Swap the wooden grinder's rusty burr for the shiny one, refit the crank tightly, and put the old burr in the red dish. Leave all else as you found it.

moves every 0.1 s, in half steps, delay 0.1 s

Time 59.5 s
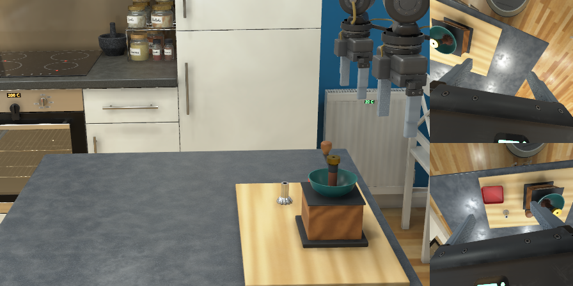C520 R576607632501600500514500401110e626531670 L574594530500600500515500401110e637515493

hold
B500500505
B500500519
L500500497 B500500537
R498500494 B500500553
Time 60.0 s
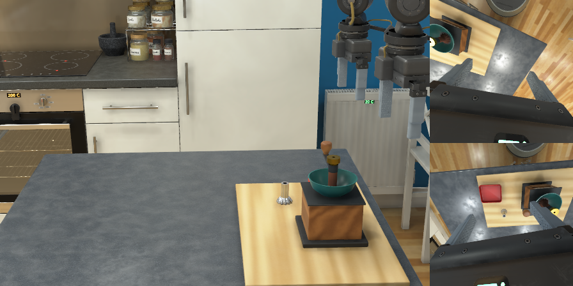C520 R572607626501600499519499402110e620532667 L576594524500600500520500402110e641515491

R498498491 B500500561
B500500563
B500500558
B500500548
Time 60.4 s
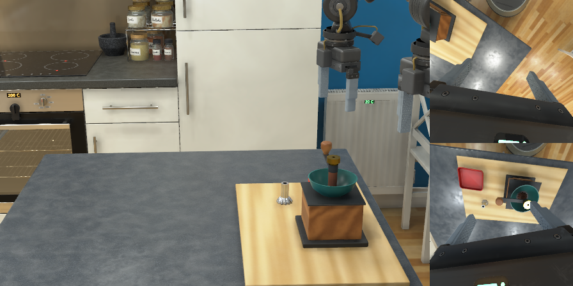C520 R560607602501600500537500407110e600531652 L583594503500600500538500407110e653515483

B500500531
B500500514
R499500506 L499500506
hold
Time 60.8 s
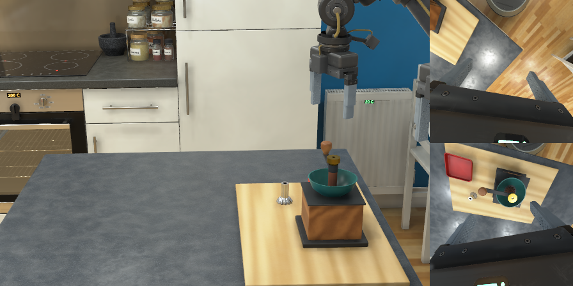C520 R557607595501600500543500410110e594531647 L586594497500600500543500410110e657515481

hold
R502500499
hold
L500500497
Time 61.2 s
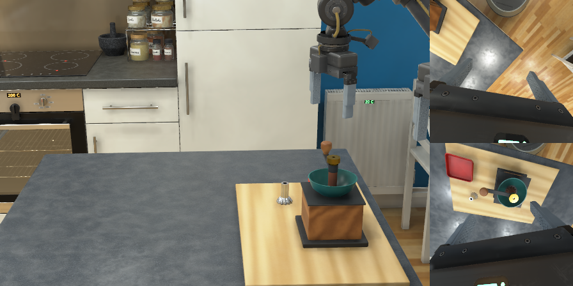C520 R557607595501600500543500410110e594531647 L586594498500600500543500410110e657515482

hold
hold
R502510486500484500460
R504520472500464500460
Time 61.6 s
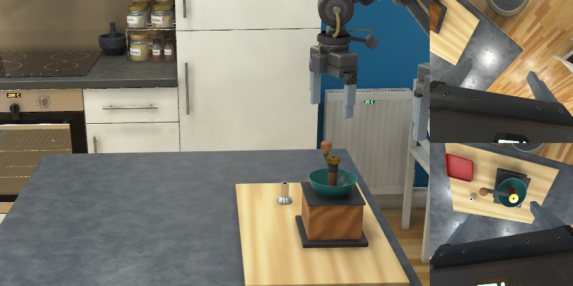C520 R557607595501600500546500411108e594531647 L586594498500600500543500410110e657515482

R505540461500440500460
R506554458498426501460
R504560469498426501471
R502554483500438500500
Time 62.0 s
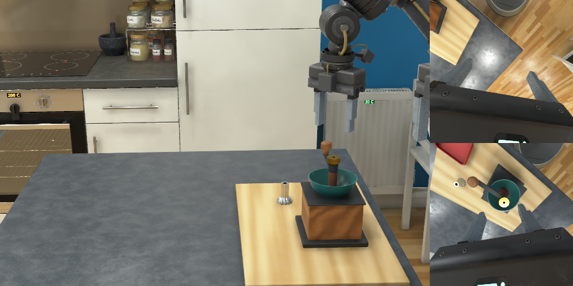C520 R558616587500600500578500437057e589532643 L586594497500600500543500410110e657515482

R502540493500458500500
R500524497498476501500
R502510499498488501500
hold
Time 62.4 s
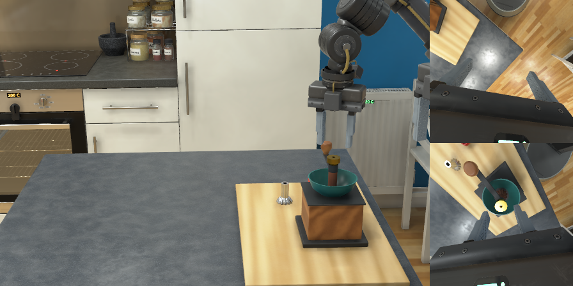C520 R558624586500600500592500462050e585535641 L586594498500600500543500410110e657515482

hold
hold
R498514501500502500490
R498530501
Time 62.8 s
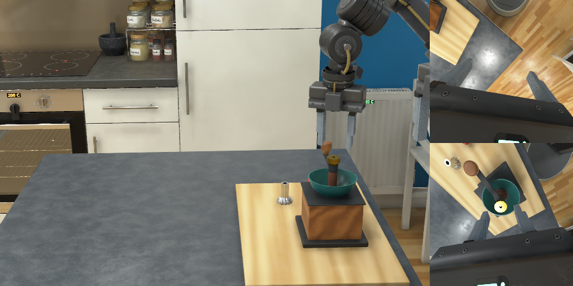C520 R558624586500600500592500462050e585535641 L586594498500600500543500410110e657515482

R500538500
R499538498
R500530500
R500522500e486516501
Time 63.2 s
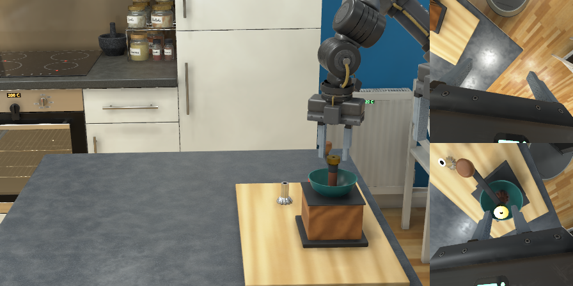C520 R558632586500600500592500461040e581539641 L586594498500600500543500410110e657515482

R500510500
hold
hold
R502498499500500500460
